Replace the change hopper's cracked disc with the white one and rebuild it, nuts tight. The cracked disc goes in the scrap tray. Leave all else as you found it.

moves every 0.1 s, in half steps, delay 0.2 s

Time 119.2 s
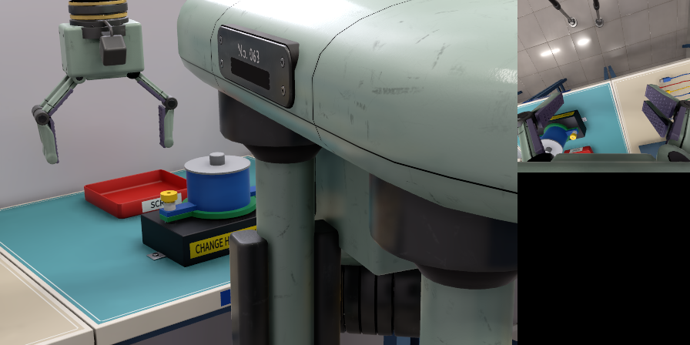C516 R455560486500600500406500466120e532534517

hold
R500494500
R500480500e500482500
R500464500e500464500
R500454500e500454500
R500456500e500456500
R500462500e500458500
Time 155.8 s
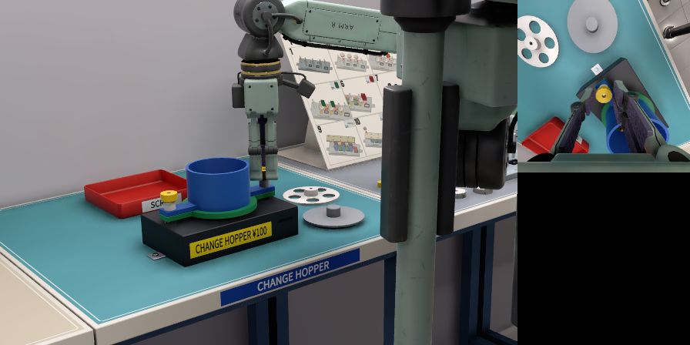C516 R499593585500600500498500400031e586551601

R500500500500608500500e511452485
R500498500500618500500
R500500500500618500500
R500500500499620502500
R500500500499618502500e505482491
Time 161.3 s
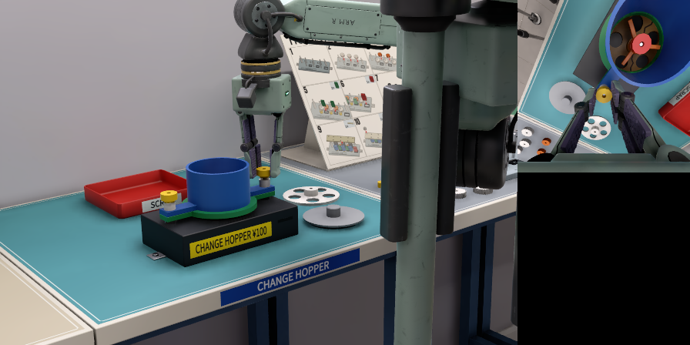C516 R499593585500600500401500512023e587547600

R499494502500380500500e501492498
R499494502500378500500e500498500
R498494499500380500500e501492498
R498494499500380500500e497500501
R500498500500388500500
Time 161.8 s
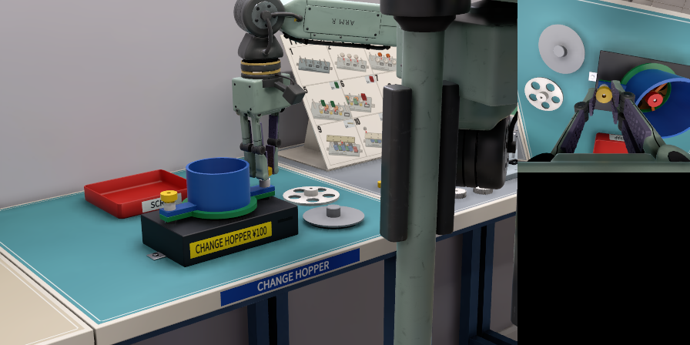C516 R499592585500600500446500416023e587546600

R500500500500432500500
R500500500500476500500
hold
hold
R500490500500500500500
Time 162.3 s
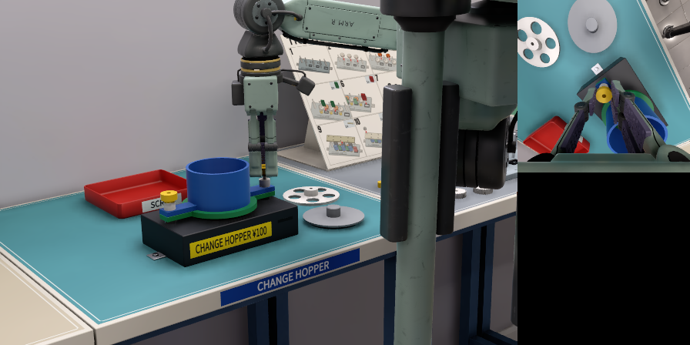C516 R499592585500600500497500400023e586550601

R500478500500504500500
R500468500500528500500
R500464500500554500500
R498456503500580500500
R495452509500600500500e505432475
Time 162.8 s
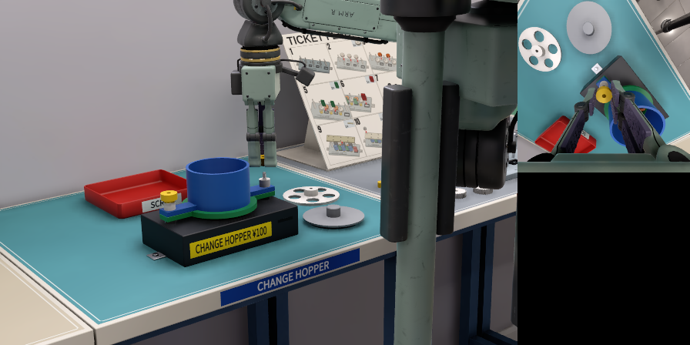C516 R499585585500600500476500403023e586544600

R489464519500608500500e502432473
R480482530500608500500e492452482
R472506544499610502500e482488499
R470526552502608501500e478508510
R468540556502610501500e474524517
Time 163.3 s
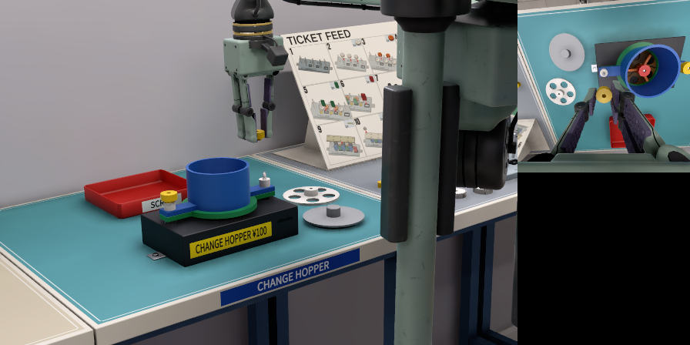C516 R495579591500600499406500466023e584531595

R467546553502608501500e474516513
R469554549502608501500e474522513
R472558549502610501500e475528516
R476566542502610501500e481524512
R479570532502610501500
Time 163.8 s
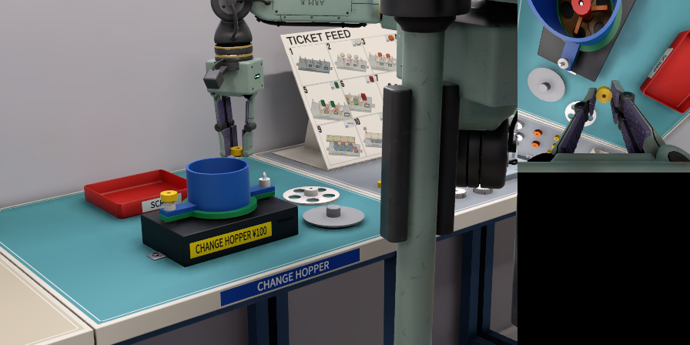C516 R486592606500600500422501563023e576537599

R486570520502610501500
R494564510502606501500
R498552503501590503500
R500540500501568503500
R500532500500540500500
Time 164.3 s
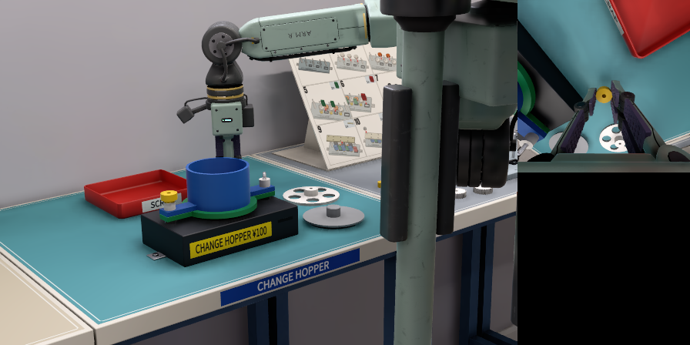C516 R483608611500600500502500600023e573539601

R500524500500514500500
R500512500
hold
R500500500
hold
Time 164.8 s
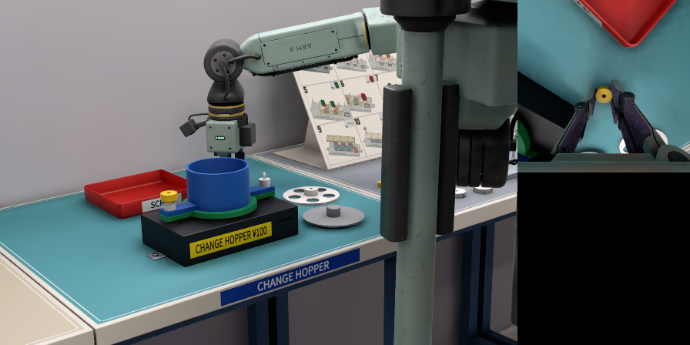C516 R483615611500600500527500596023e572540601

R500500500500500500513
hold
hold
hold
R500498500
R500486500
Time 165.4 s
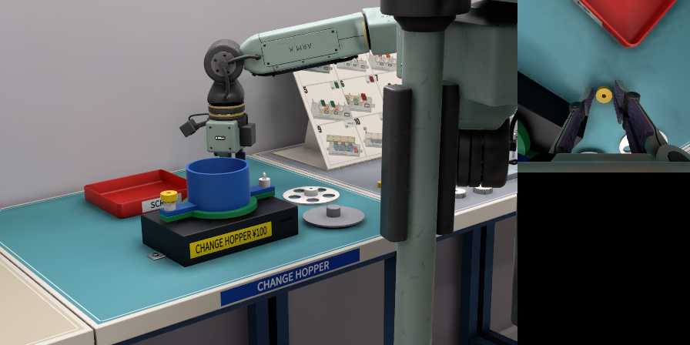C516 R483615611500600500527500596036e573540601

R498468499500502500500
R498444492500516500500e504494498
R493424480500532500500e501496498
R483412461500548500500e488490497
R475406439498558499500e474486497
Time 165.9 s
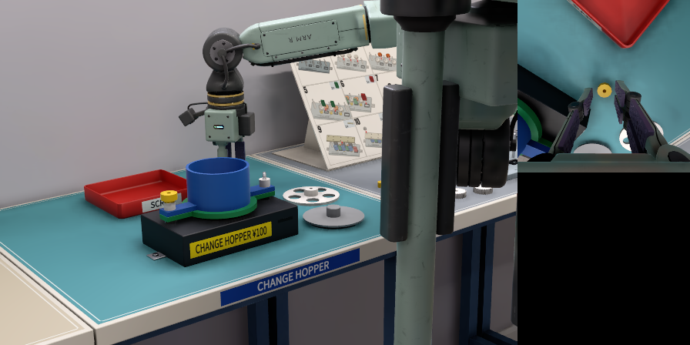C516 R483606610500600500534500594036e573539600

R471412426498562499500e465476493
R465416416500564500500e457472491
R464422410500564500500e451470488
R463428407498564499500e445472487
R461438406498562499500e442474485
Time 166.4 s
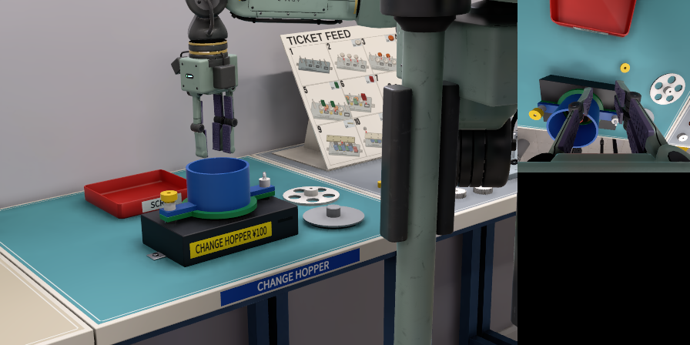C516 R475581591499600501579500561036e563532598

R460452401500564500500e434484487
R462486402500566500500e437492489
R465524416499564502500e443510495
R474560441497564501500e461522503
R487580467497562501500e477536512
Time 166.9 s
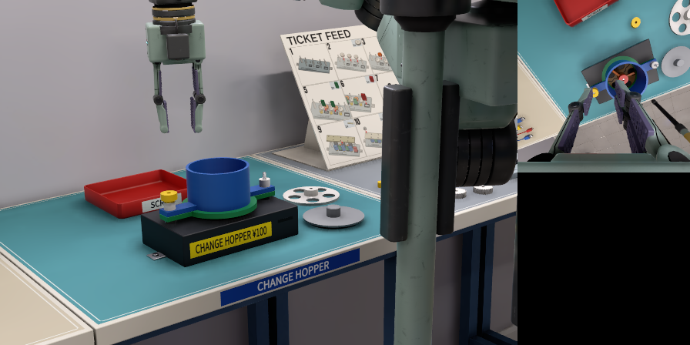C516 R465571565500600501600500506036e547528595

R495574485499554502500e487544515
R498554496499540502500e496532511
R500528500500522500500
R500508500500508500500
hold
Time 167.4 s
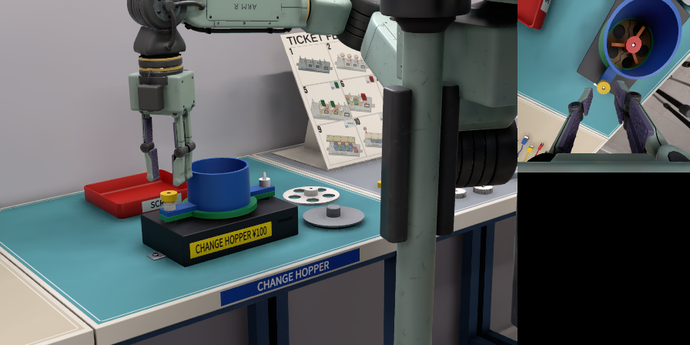C516 R462588559500600500592500460036e543536597

hold
R500510500500520500500
R500520500500540500500
R500526500500546500500
R500526500500544500463
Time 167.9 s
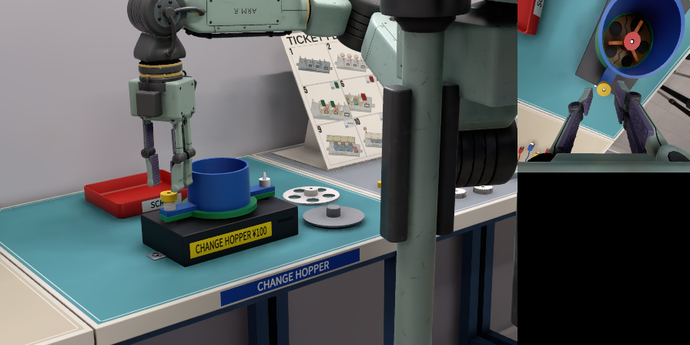C516 R462589558500600500586500449036e544535597

R500516500500528500500
hold
hold
hold
hold
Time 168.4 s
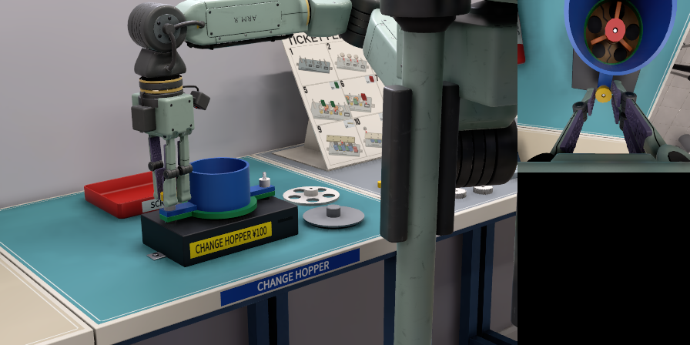C516 R462594559500600500571500429025e544534597

hold
hold
R500500500500492500500
R500498500498450499500e497524510
R500498500498404499500
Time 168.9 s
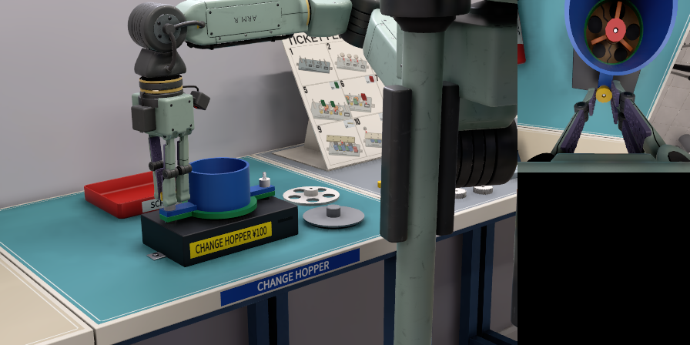C516 R462594559500600500571500430023e544534597

R500498500500382500500
R500498500500384500500
R500498500500382500500e490542510
R500498500500382500500
R500498500500382500500
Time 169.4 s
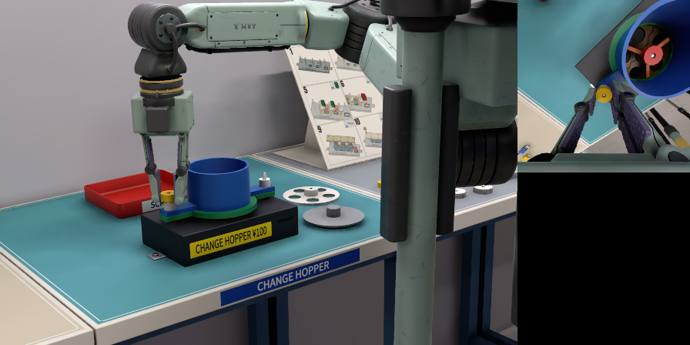C516 R462594558500600500599500513023e542544600

R500498500500382500500e500500500
R499498502500382500500
R499498502500382500500e498498499
R499498502500380500500e501492498
R498498499500380500500
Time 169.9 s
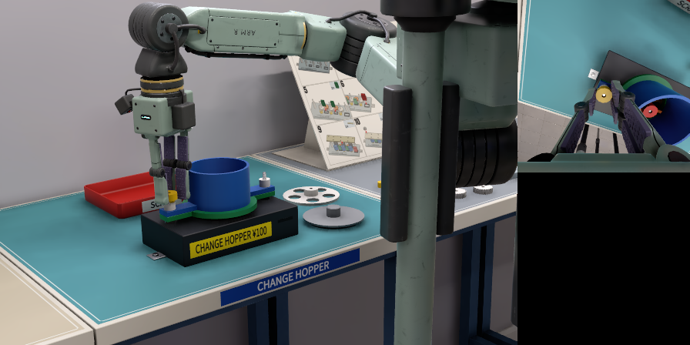C516 R462594558500600500532500595023e541548601

R498498499500380500500e499492497
R498498499500380500500
R498498499500380500500e498498499
R498498499500380500500e503492499
R498498499500380500500
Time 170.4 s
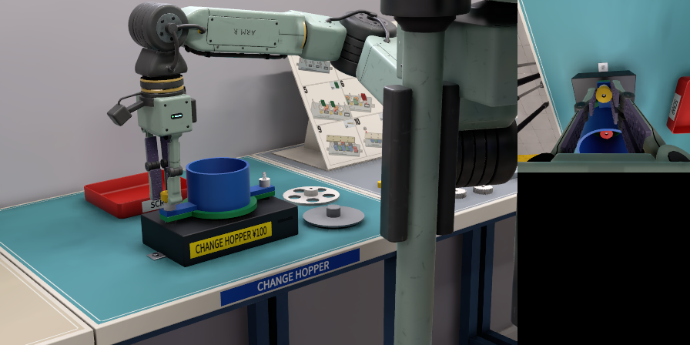C516 R462594559500600500438500578023e541548601

R498498499500380500500e498498499
R498498499500380500500e498498499
R498498499500380500500e498500499
R498498499500382500500e501492498
R499498497500384500500
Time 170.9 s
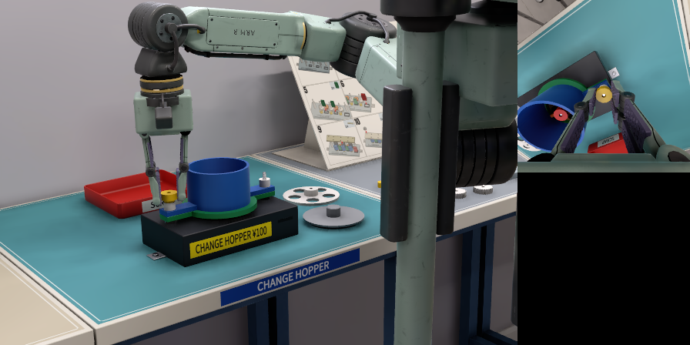C516 R462594559500600500406500467023e541548601

R499498497500382500500e500498500
R501498498500380500500e501492498
R501498498500382500500
R501498498500390500500
R501498498500430500500
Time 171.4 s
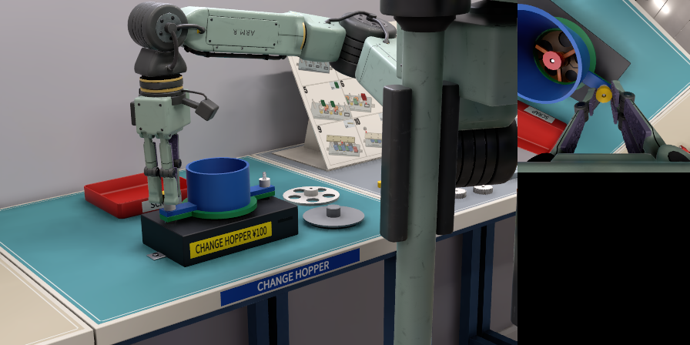C516 R462593559500600500488500401023e541549601

hold
R500498500500496500500
hold
hold
hold
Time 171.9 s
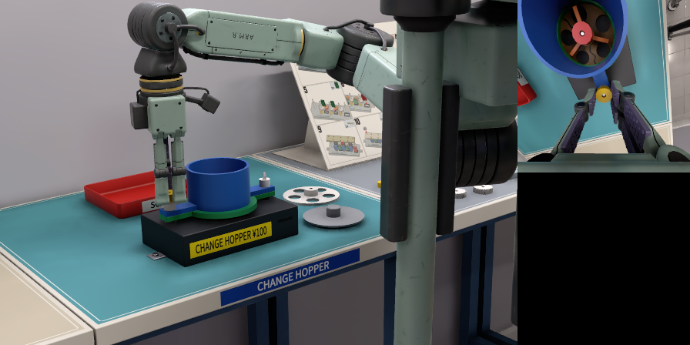C516 R462593559500600500530500405023e540551601

hold
hold
R501498498
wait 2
R501496498500500500510
R501496498500500500508
hold
R500498500
R499502502500528500500
R499502502500574500500
R500500500500608500500
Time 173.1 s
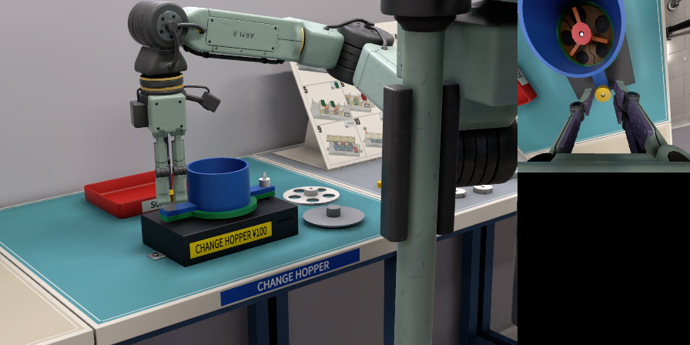C516 R462593558500600500527500404033e540550601

R500500500500618500500
R502500501500620500500
R502498501500620500500
R500500500499618502500
R500500500499618502500
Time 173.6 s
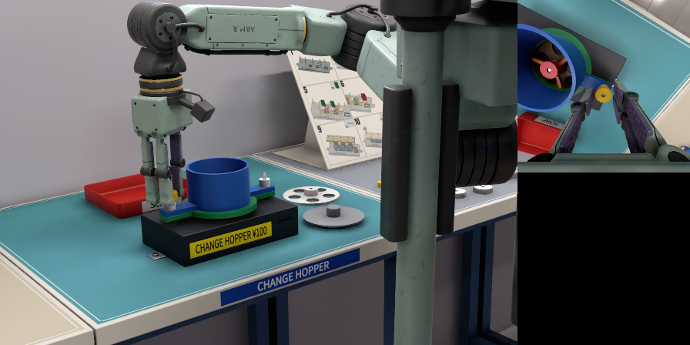C516 R462593559500600500433500426031e542541599

R500500500500618500500e503486495
R500500500500618500500
R500500500500620500500e499504502
R500498500500618500500e501502503
R500500500499618502500e498510503
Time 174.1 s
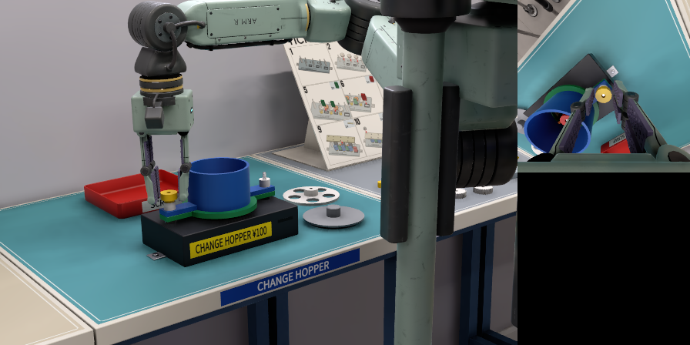C516 R462593559500600500404500529031e544537598

R500500500500620500500e500500500
R500500500500620500500e499504502
R500500500500620500500
R500500500500616500500e502500501
R500500500500620500500e502502501
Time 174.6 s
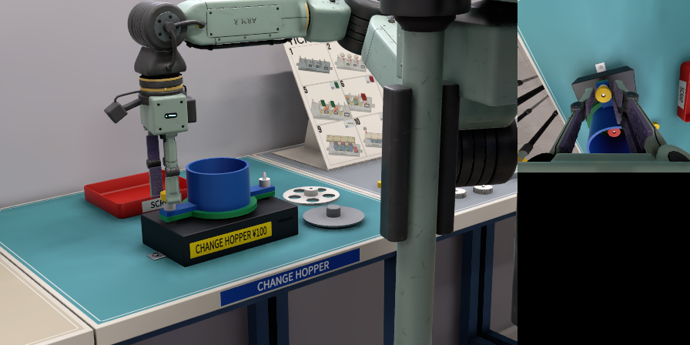C516 R462593559500600500484500599031e544536598

R500500500499618502500e499508502
R500500500500618500500e503498499
R500500500500620500500e499504502
R500500500500622500500e500498500
R500500500500594500468
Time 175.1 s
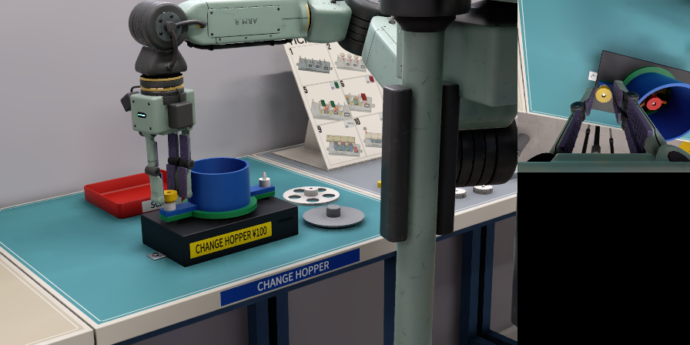C516 R462593559500600500574500567031e544537598

R500500500500544500500
hold
hold
R500500500500500500500
hold
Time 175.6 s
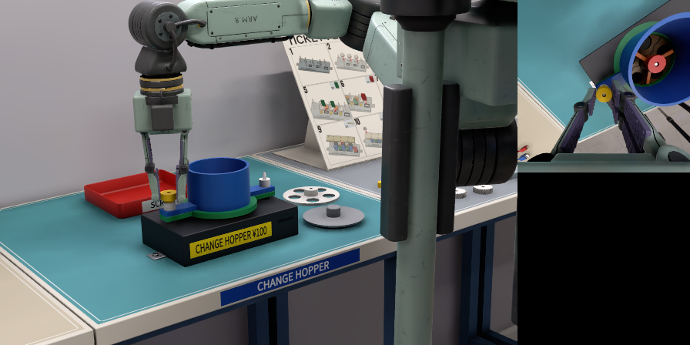C516 R462593559500600500600500507024e544535597

hold
hold
R500500500500474500500
R500500500500426500500
R500500500500390500500e487542511
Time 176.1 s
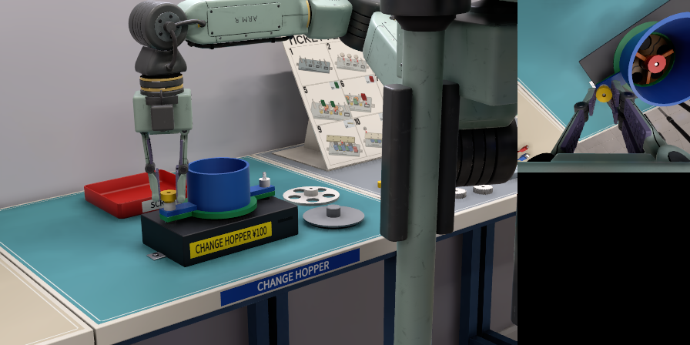C516 R462593559500600500600500509023e544536598

R500500500500380500500
R499500502500380500500
R499500502502382501500
R499500502502382501500e492518502
R499500502500380500500e500500500
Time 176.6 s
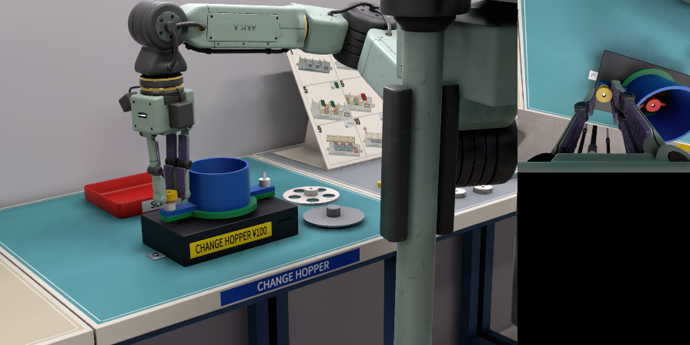C516 R462593558500600500545500589023e541546600

R499500502500378500500
R499500502502382501500e501494498
R499500502502382501500
R499500502502380501500e496506500
R497500501502378501500e501492498
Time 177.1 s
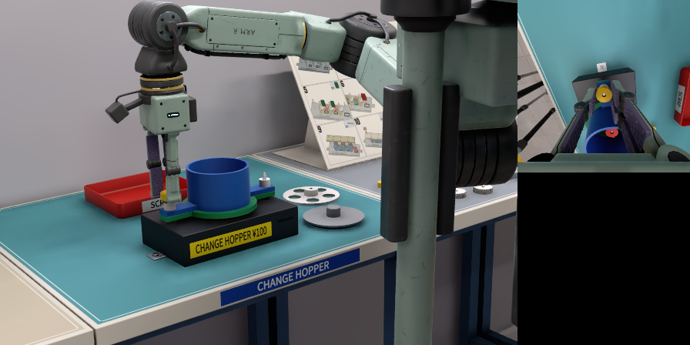C516 R462593559500600500439500579023e541547601

R498500499500382500500
R498500499500380500500e503494499
R500500500500382500500
R500500500500380500500e499506502
R498500499500380500500e503492499
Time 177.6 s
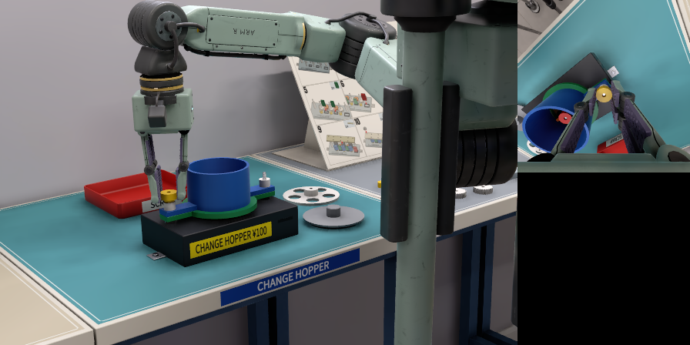C516 R462593559500600500402500479023e541548601

R498500499500380500500
R500500500500382500500e500500500
R500500500500378500500e503494499
R500500500500378500500
R500500500500406500500
